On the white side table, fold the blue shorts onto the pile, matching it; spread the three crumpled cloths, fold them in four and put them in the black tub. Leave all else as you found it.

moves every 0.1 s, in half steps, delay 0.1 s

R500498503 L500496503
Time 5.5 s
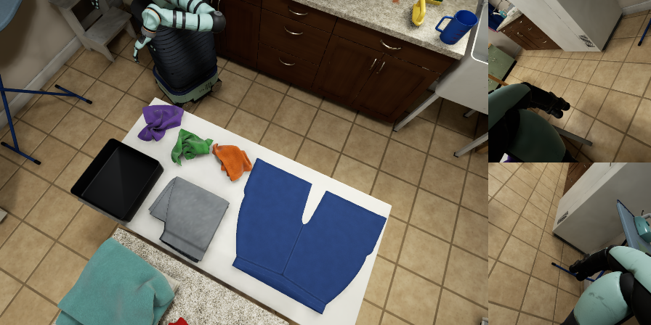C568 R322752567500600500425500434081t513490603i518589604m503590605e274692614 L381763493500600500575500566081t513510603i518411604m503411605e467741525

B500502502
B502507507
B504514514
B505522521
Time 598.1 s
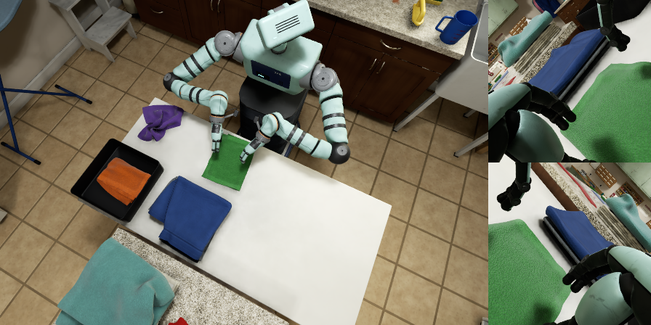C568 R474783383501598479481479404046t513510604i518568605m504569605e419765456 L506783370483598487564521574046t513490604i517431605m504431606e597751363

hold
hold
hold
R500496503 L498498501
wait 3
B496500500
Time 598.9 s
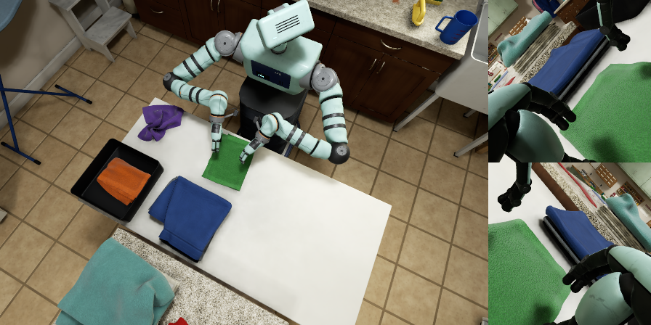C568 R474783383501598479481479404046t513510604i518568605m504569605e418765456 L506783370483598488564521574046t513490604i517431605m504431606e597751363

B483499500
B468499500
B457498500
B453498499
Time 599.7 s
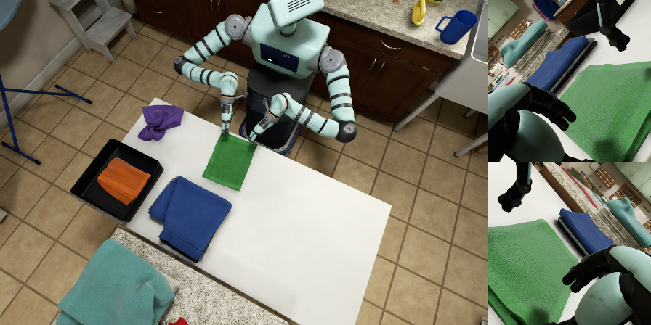C568 R484782408501598478481478404046t513510604i518568605m504569605e429765480 L516782395482598487564521574046t513490604i517431605m504431606e607751386

hold
hold
hold
hold
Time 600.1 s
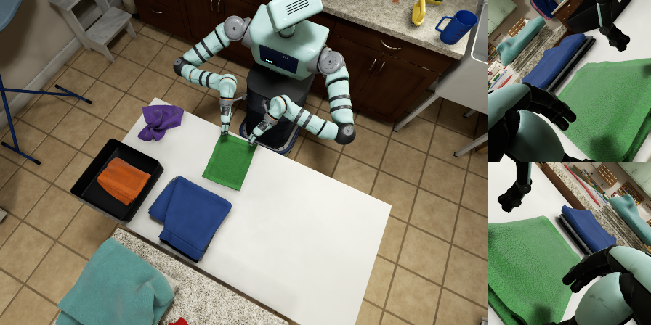C568 R483783405501598479481479404046t513510604i518568605m504569605e428765479 L515783393483598488564521574046t513490604i517431605m504431606e607751386

hold
hold
hold
hold
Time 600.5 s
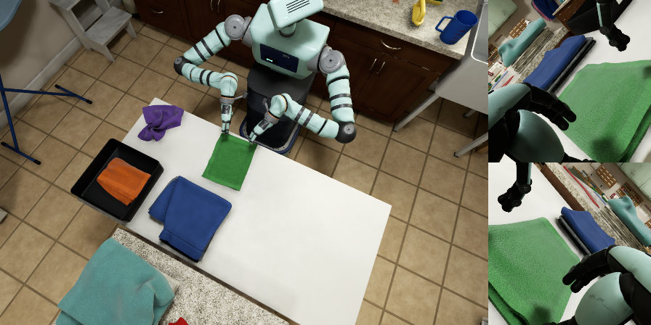C568 R483783406501598479481479404046t513510604i518568605m504569605e428765480 L515783393483598488564521574046t513490604i517431605m504431606e607751386

R504504502502500499500t500497500i500503500m500503500 L504504502502500499500t500503500i500498500m500497500
R504512499504500499500t500496500i500504500m500504500 L506512501503500498500t500504500i500496500m500496500
R505518496507500500500i500504500 L506518498505500496500
R506522495507500500500 L505522496505500494500
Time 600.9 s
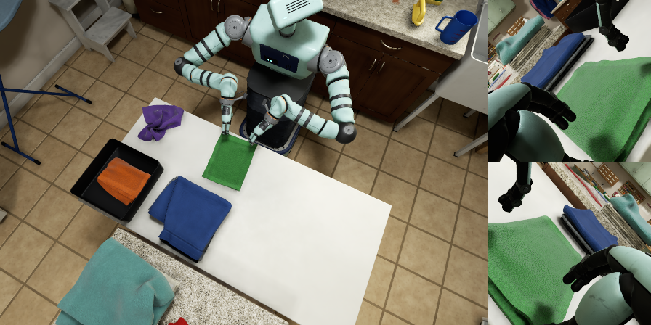C568 R484786406501598482481482403052t512507604i518572605m504572605e429766479 L516786393484598490565518574052t512493604i517428605m504428606e608752386

R506524495506500498500 L506526498505500494500
R505526496508500497500 L504526499506500495500
R504526499509500499500 L504526499506500495500
R503526500509500499500 L503526500506498495500
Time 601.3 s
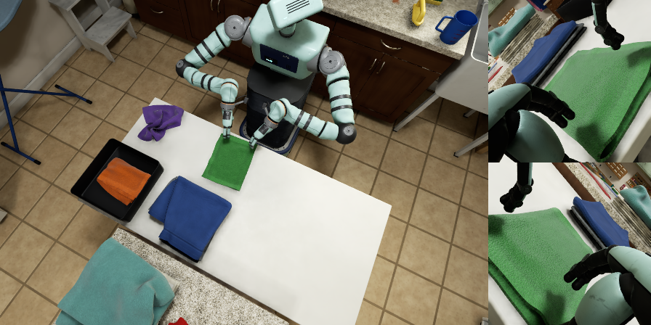C568 R485792405503599488481489402054t512506604i518572605m504573605e431768478 L517792393489599495565511575054t512494604i517427605m504427605e608754387

R503526500506500498500 L501526502506498495500
R501524502506500498500 L501524502505500496500
R501520502504500499500 L501520502503502498500
R500516500504500499500 L500514500502500496500
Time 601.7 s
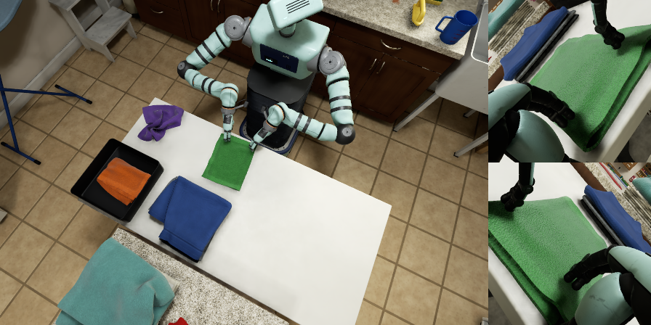C568 R485798405504600492481493402054t512506604i518572605m504573605e432770478 L517798393491600498565507575054t512494604i517427605m504427605e608757388

L500508500
R500500503
hold
Rm499500501
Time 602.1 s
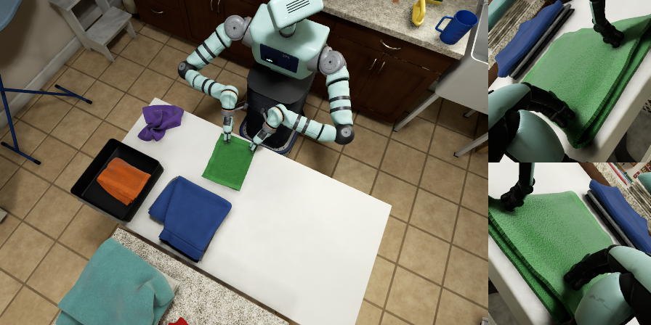C568 R485799405504600494481495402054t512506604i518573605m504573605e432771478 L517800392493600499565506576054t512494604i517427605m504427605e608757388

R501500502 L501498504
R503500508496500501500 L503500508498500504500
R505502514491500501500 L505502511493500507500
R507504517488500504500 L507502513490500507500
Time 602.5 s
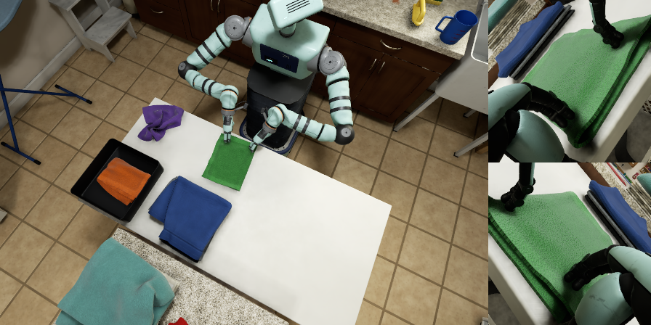C568 R486800405504600491481492402055t512506604i518573605m503574605e432772480 L518800393491600497565508575054t512494604i517427605m504427605e609759388

R507504517485500503500 L507502513489500508500i501501501m500501500
R507504517485500503500 L507504513488500511500i501502501
R509504516485502503500m500498500 L507504513488498511500
R509504516482502503500 L507504513487498512500
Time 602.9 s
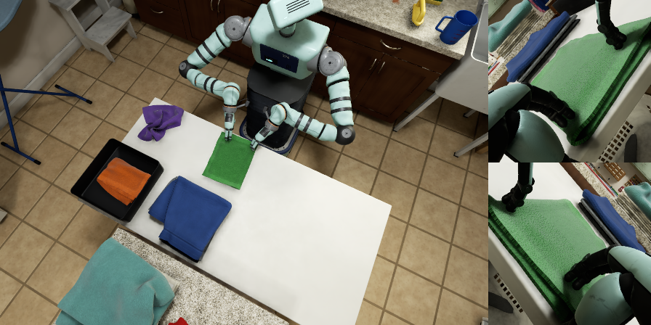C568 R487800408501598480481481404055t512506604i518573605m503574606e432776485 L519801395484598489564519574055t512494604i518427606m504426605e611763390

R509506516482502503500 L505504514485498513500m500502499
R509506516481502504500i501498500m501497500 L504504512484498512500e505522511
R508506514481502504500 L504504512484498512500e505522511
R508504514481502504500 L504506512485498513500i499501499e508526514
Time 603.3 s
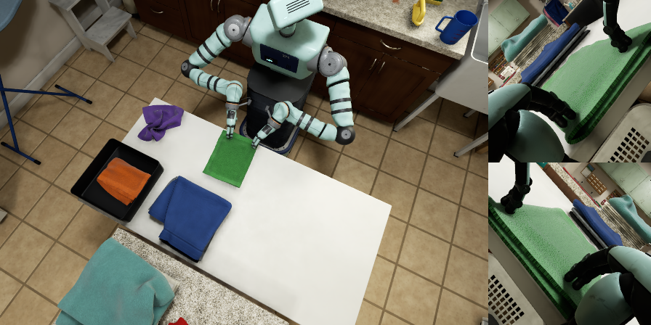C568 R488802410498594466480467408055t512506604i518573605m503574606e433781490 L519802397475594477560533572054t512494604i518428606m504428605e613769393

R508506514479502505500 L504506512485498513500e509526516
R508506511479502505500 L505506511485496513500e507524517
R508506511481502504500i499499500 L505504511484496512500m499500501
R508506511481502504500m500497499 L504504509484498512500
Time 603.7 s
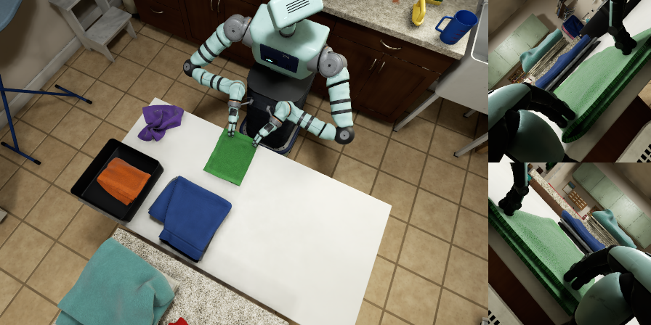C568 R489803412494588453480453414054t512506604i518573605m504573606e435785495 L520803399467588466555547569054t512494604i517428605m504428604e615774397

R507506513481502504500 L501506509484498512500
R505504511481502504500m499497499 L503506508484498512500
R507504510484502505500 L503504508485498511500
R506504508484502505500e505508506 L503504508487498509500m501501500
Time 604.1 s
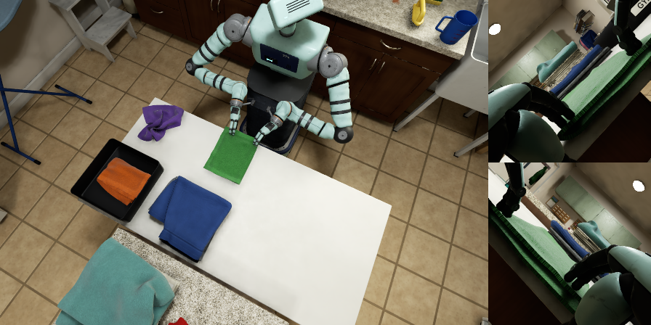C568 R490804414490580441481440422054t512506604i518573605m503572605e437788500 L520804400460580455549560563054t512494604i517427605m503427605e616779400

R506504508485502503500 L502504506490500510500i501501500
R505504506487500502500m500499500 L502502506490500510500
R504502505490500503500 L502502506490498507500i501501501
R504500505494500502500
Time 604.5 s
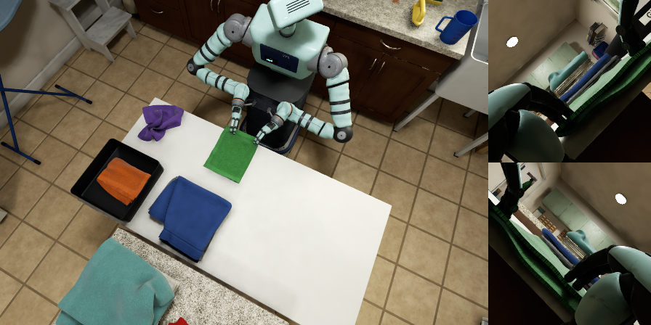C568 R491805415488573432482431430054t512506604i517573605m503573605e438790501 L521805401455572448543569558054t512494604i518427605m504427605e616782402

R502500503i501498501m501498501
Li500501500
hold
hold
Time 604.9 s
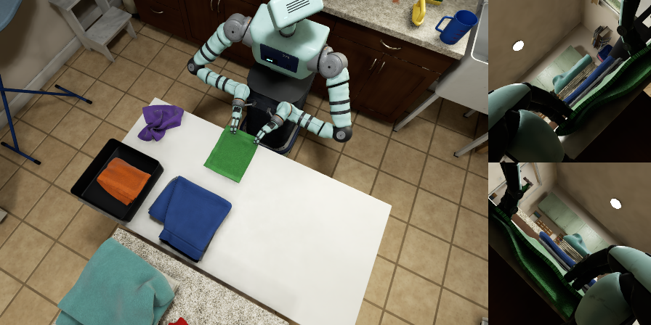C568 R491805415487572432482431430054t512506604i518572606m504573606e438790502 L521805401454572447543569558054t512494604i518427606m504427605e616782402

Ri500499500
Li499501500
R500496497498500501500i500499499 L499496498498500501500
R497492492496500501500 L495490494495500504500
R495490486491500501500 L492490489494500505500i500501500e493488490
R494492482490500503500 L489492485492500506500e490488490
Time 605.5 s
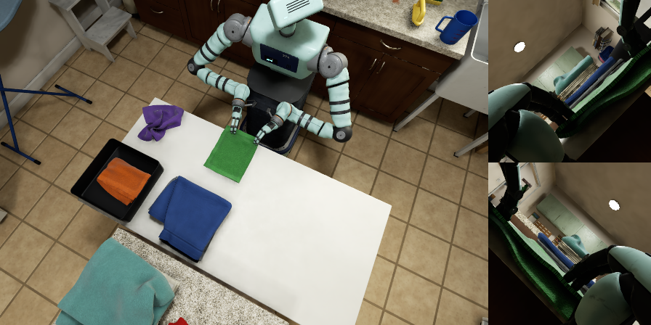C568 R491804414487570430482429432053t512506604i518571605m504571606e438790501 L520804400453570446542571556054t512494604i517428606m504428605e616781402

R495496484490500503500i500501500m500501499 L489496485492500506500e493494493
R497500485491500501500 L491500487492500506500i500499500m500499500
R497500490494500502500 L494500492
R499498496m500501500 L498498497497500502500
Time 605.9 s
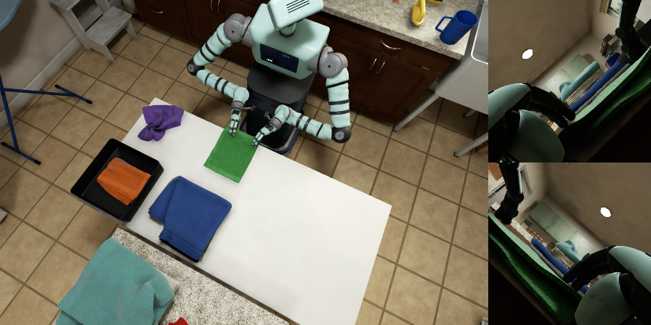C568 R490804410486565425483424437053t512506604i518572605m504572605e438789499 L517804396451565442539576552054t512494604i518428606m504428605e614781401

hold
hold
R501496502t500504500i500497500m500497500 L501496502t500497500i500502500m500503500
R502494503t500506500i500494500m500495500 L502494503t500494500i500504500m500505500
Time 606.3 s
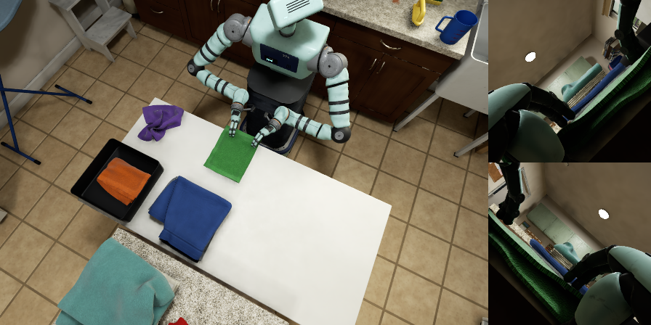C568 R490804410486564425484423438051t513507604i518571605m504571605e438789499 L517804396450564442538577551052t513493604i517428606m504428605e614781401

R501492504 L501492504i500504500
R501492504t500506500i500495500m500495500 L501492504t500495500i500504500m500505500
R502492503i500495500m500495500 L502492503t500496500i500505500m500505500
R502492503t500504500i500495500m500495500 L502492503t500496500i500505500m500505500
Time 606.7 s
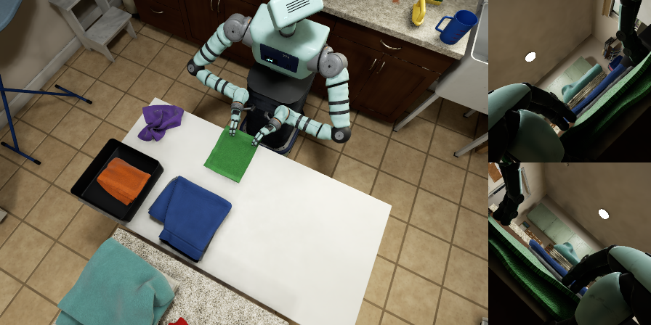C568 R490803410486564425483424438040t513513604i518565605m504566605e438789499 L517803397450564442538577551042t513488604i517432606m504433606e614781401

R504492505t500504500i500495500m500495500 L502492506t500496500i500505500m500505500
R504492505t500504500i500495500m500495500 L502492506t500496500i500506500m500505500
R502490503i500496500m500495500 L501492504t500496500i500506500m500505500
R502490503t500504500i500496500m499495500 L501492504t500496500i500506500m500506500
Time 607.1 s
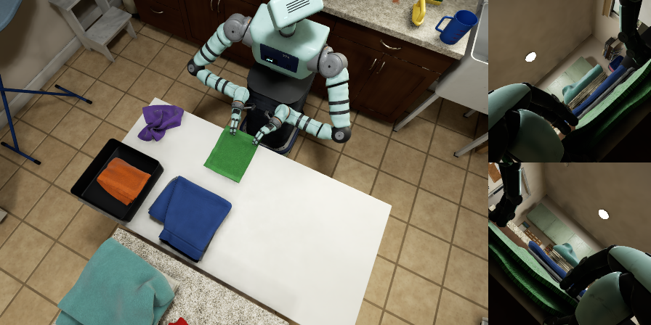C568 R490802411485564425484423438030t513517604i518559605m504560605e438790499 L518802397450564441538577551032t513484604i517439606m504439605e614781401

R502492503i500496500m499495500 L502492503t500496500i500506500m500505500
R504494505t500504500i500496500m500495500 L502492503t500496500i500506500m500506500
R502494503t500504500i500496500m500495500 L502492503t500496500i500506500m500506500
R502494503t500504500i500496500m500495500 L501494504t500496500i500506500m500506500
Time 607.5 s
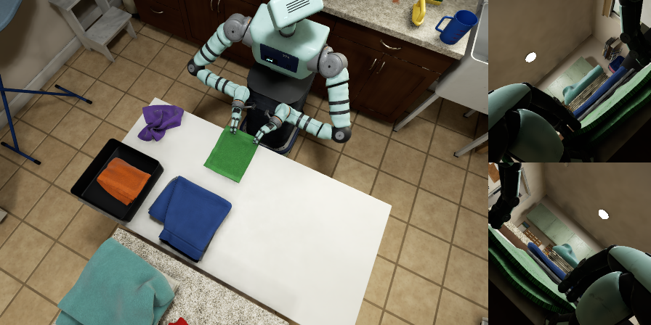C568 R491801411486564425483424438021t513521604i518555605m503554605e438790500 L518801398450564442538577551021t513479604i517446606m504446606e615781401

Rt500504500i500495500m500495500 Lt500496500i500506500m500506500
R500496503t500504500i500495500m500495500 L501496502t500495500i500506500m500506500
Rt500504500i500495500m500495500 Lt500495500i500506500m500506500
Rt500504500i500495500m500495500 Lt500495500i500507500m500506500
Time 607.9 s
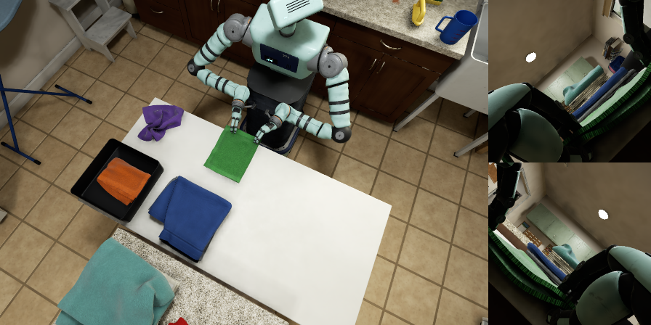C568 R491800411486564425483423438010t513525604i518549605m503548605e438790500 L518800398450564442538577551008t513474605i517453606m504453606e615781401

Rt500504500i500495500m500495500 Lt500495500i500507499m500506499
Rt500504500i500494500m500494500 Lt500495500i500508498m500507499
Rt500505500i500494499m500494499 Lt500494500i500508498m500507499
Rt500505500i500493499m500493499 Lt500495500i500504499m500505499
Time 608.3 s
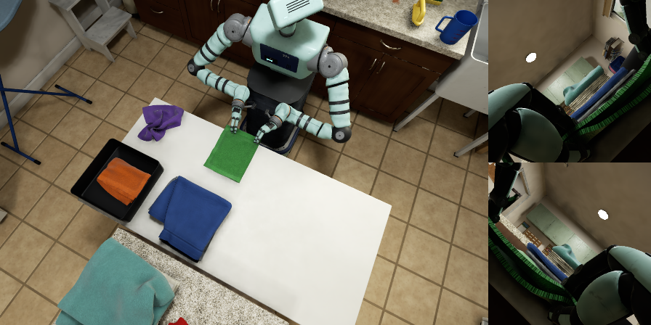C568 R491800411486564425484423438006t513527605i518546606m503545607e438790500 L518800398450564441538577551005t513473606i518456606m503456607e615781401

Rt500507500i499492498m500497499 Lt501481493i498514494m500508495
Rt500510497i499492497m501494497 Lt503466484i497523488m501514492
Rt502526489i497482492m501488494 Lt506458475i496530482m502518489
Rt505539478i496473485m502482490 L501500502i499530482
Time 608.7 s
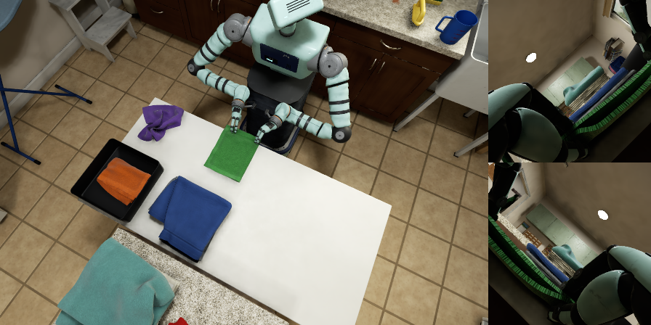C568 R491800411486564425484423438003t513528605i518543606m502545607e438790500 L518800398450564441538577551001t512471605i517457606m503457607e615781401

Rt506541475i496472483m503481489 Li497529482
Rm504483490
Rt506540476 Lm502516490
hold
R499492498m502482490 L499490498503500498500
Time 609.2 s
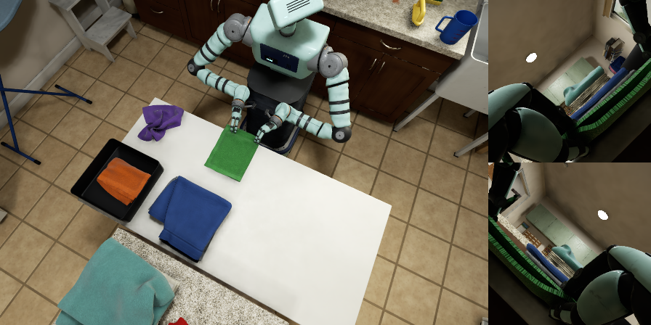C568 R491800411485564425484423438001t513529605i518543606m503544607e438790500 L518800398450564441538577551000t513470605i518457606m503458607e615781401

R498476494504500499500e494490485 L496476495505500496500
R496464491506500498500e492486479 L496464491505500496500e494478482
R496456491508500497500e492486479 L495456489505500496500
R495452489509500499500e492484476 L495452489506500495500
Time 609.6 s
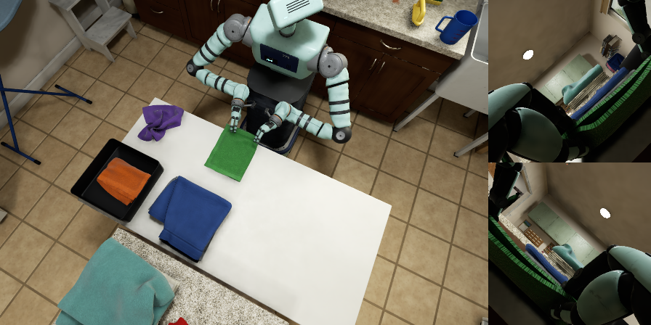C568 R490795410486567427483426435001t513529605i518543606m503543607e436787496 L517795397452567444540574554000t513471605i518458606m503459606e614777398

R492450486509500499500e494482475 L493450487508500494500
R492446481509500499500e494480472 L491446484506500495500
R490446480508500497500e494478467 L490446480506502495500
R488446479508500497500i496472483e491474467 L488444477506502495500
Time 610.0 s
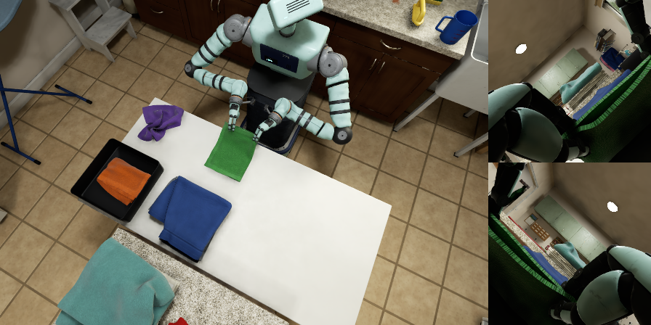C568 R488784406487572432482431430001t513529605i518543606m503543607e435783490 L515784393454572448543570558000t513471605i518458606m503459606e612771394

R485444476509500499500 L484442475506500495500
R483440473509498499500 L483442473508500494500
R482440471509498499500 L482440471508502494500
R481440470510500497500e487454462 L482438471508502494500e482446478
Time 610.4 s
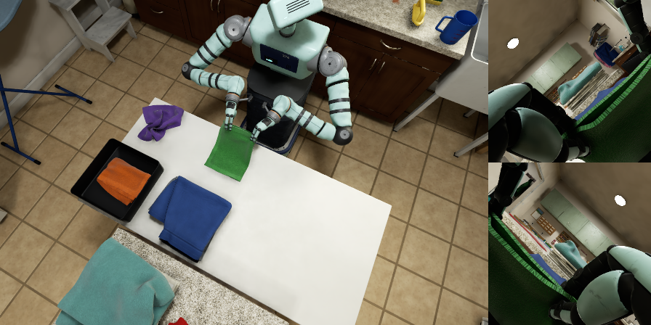C568 R484771399489577437481437425001t513529605i518543606m503543607e433776483 L511771386457577453547563562000t513471605i518458606m503459606e608762390

R481440470510500497500e487450462 L481440470508500494500e480444480
R478440469508498497500e488450469 L479440471506500495500
R476440470508498497500e488450474 L476440473505502494500
R473438473509500499500 L473438473505502494500
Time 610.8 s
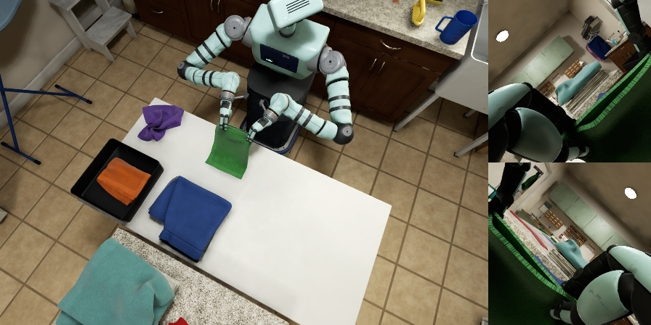C568 R480761393491581442481442421001t513529605i518543606m503543607e431765475 L507761380460581457550558564000t513471605i518458606m503459606e604751385

R470440475509500499500 L470438472506500495500
R468442476508498497500 L467442475508500497500
R465442476506498498500 L464442477506502495500
R464444477507500500500 L465444479506502495500
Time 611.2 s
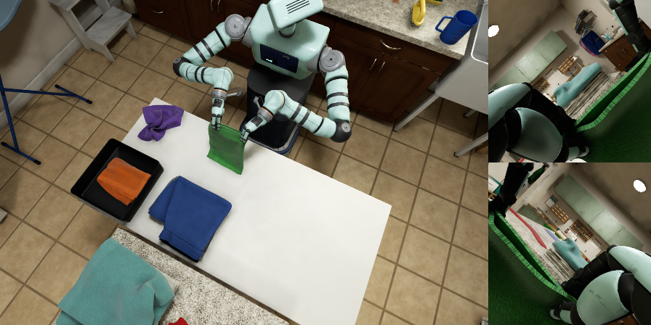C568 R473748387493585448481448417001t513529605i518543606m503542607e429755472 L500748374464585462553552567000t513471605i518458606m503459606e596741384

R463444480509500499500 L465444479506500495500
R464446481506500498500 L464446481505500496500
R465448483504500499500 L467448485503502498500
R467450485504500499500 L468450486503502498500
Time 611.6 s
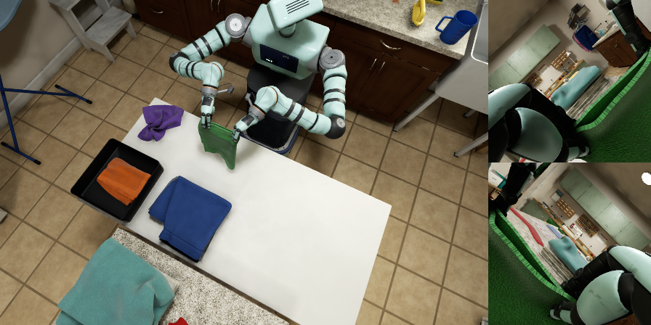C568 R465737382494588453480453414001t513529605i518543606m503542607e428746470 L492737369467588467555547569000t513471605i518458606m503459606e587733384

R468452486 L468452486
R467454489502500499500 L469454488502500499500
R469456491502500499500 L469456491502500499500
R470460492503500500500 L470460492502500499500
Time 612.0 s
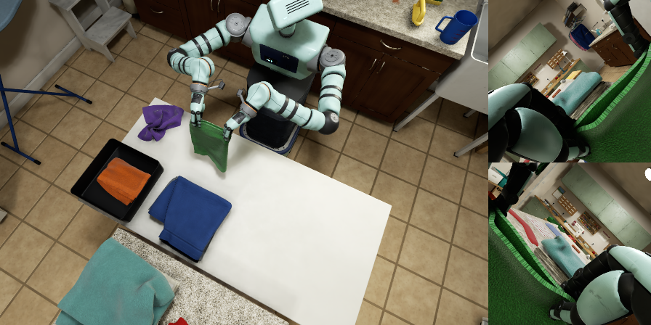C568 R456726379496589455480455413001t513529605i518543606m503542607e428739469 L483726366468590469557544570000t513471605i518458606m503459606e579727386

R471464494503500500500 L473462493
R474466494503500500500 L474466494502500499500
R476468495 L476470495
R483476497 L486476498
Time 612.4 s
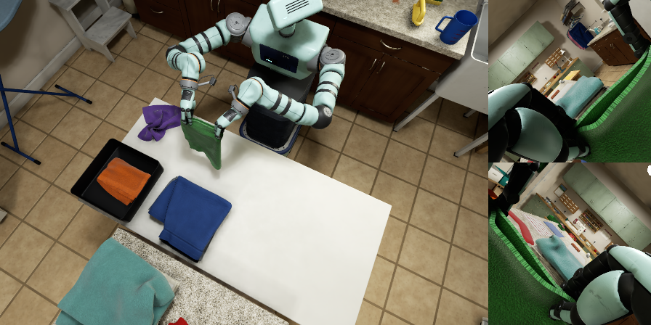C568 R451720377496590457480457412001t513529605i518543606m503542607e428734468 L478720364470591471557542570000t513471605i518458606m503459606e571722388

L496488501
hold
hold
L504496502
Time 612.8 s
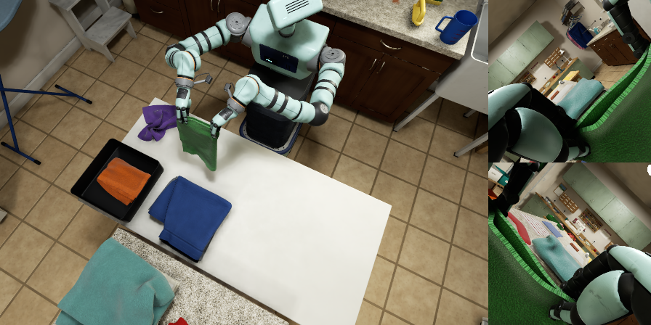C568 R449718377495590457480457412001t513529605i518543606m503542607e428734468 L476719364469590470557542570000t513471605i518458606m503459606e570721389

hold
hold
L504496502
hold
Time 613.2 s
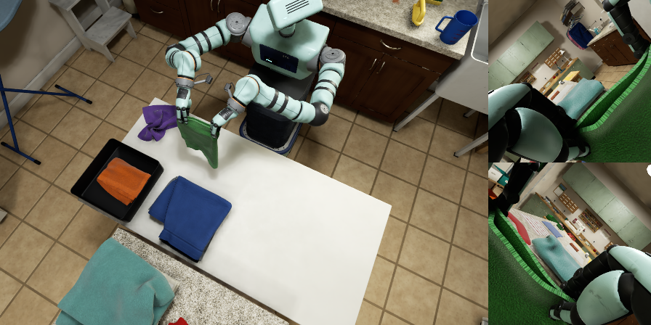C568 R449718377495590457480457412001t513529605i518543606m503542607e428734468 L476718364469590470557543570000t513471605i518458606m503459606e570721389

R504496502502500499500
L504496502
R501496502
hold
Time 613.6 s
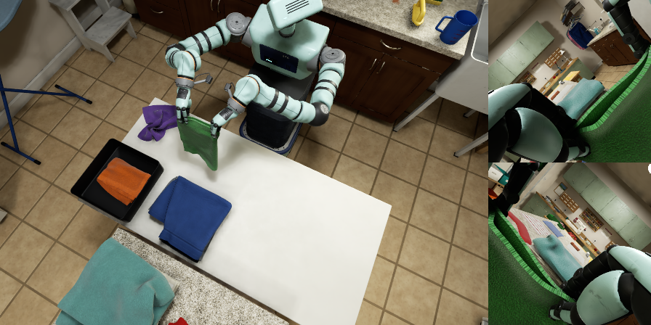C568 R449718377496591458480458412001t513529605i518543606m503542607e428734468 L476718364469590470557543570000t513471605i518458606m503459606e570721389

hold
hold
hold
hold
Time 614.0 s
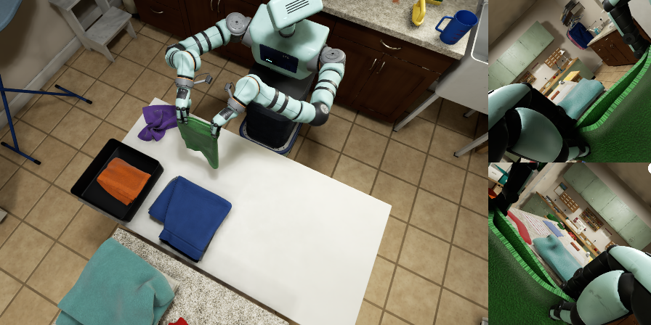C568 R449718377496591458480458412001t513529605i518543606m503542607e428734468 L476718364469590470557543570000t513471605i518458606m503459606e570721389

hold
B503495500
B509487500
B516479500
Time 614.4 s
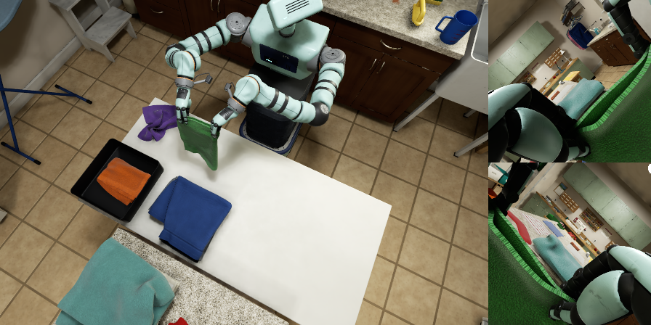C568 R448718377496591458480458412001t513529605i518543606m503542607e425734467 L476718364469590470557543570000t513471605i518458606m503459606e567721388

B521471500
B526464500
B531458499
B534453499
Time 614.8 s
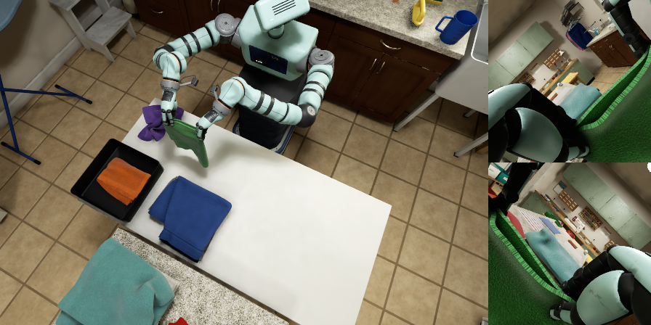C568 R431718373496591458480458412001t513529605i518543606m503542607e407734464 L458718360469590470557543570000t513471605i518458606m503459606e549721385

B537450500
B539447500
B539446499
B539446499
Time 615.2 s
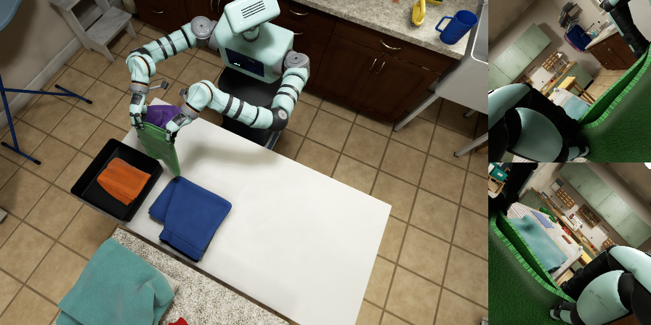C568 R403718368496591458480458412001t513529605i518543606m503542607e379734459 L430718355469590470557543570000t513471605i518458606m503459606e521721380

B538448499
B536451500
B533455500
B529460500
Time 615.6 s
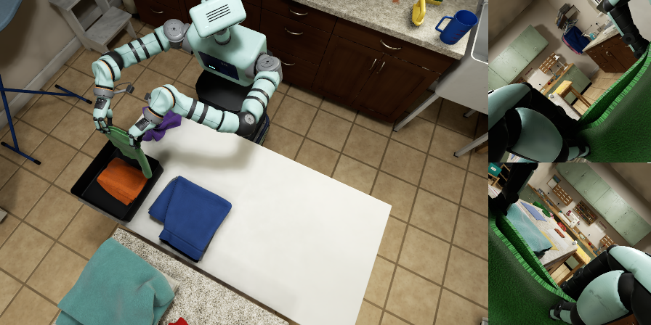C568 R375719364496591458479458412001t513529605i518543606m503542607e352734455 L402718351469590470557542570000t513471605i518458606m503459606e494721375

B524467500
B518475500
B513482499
B507490499
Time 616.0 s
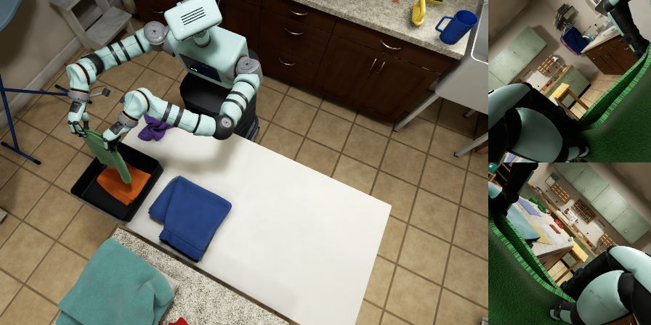C568 R358719361496591458479458412001t513529605i518543606m503542607e338733452 L386719348470590470557542570000t513471605i518458606m503459606e480721372

hold
hold
hold
hold
